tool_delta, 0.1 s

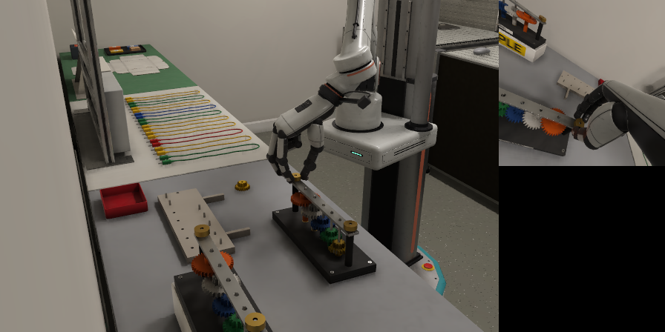R 96 527 1150, -4 100 0, -98 -4 -17, 17, tips 22 46 176, 34 83 178, 9 85 177, -14 60 80, -31 60 72. Base. Camera 1452, -1 40 92, 100 3 0

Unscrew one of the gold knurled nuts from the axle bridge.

R499500501500502481485t501522493i498489496m499490496r500500500l501500500
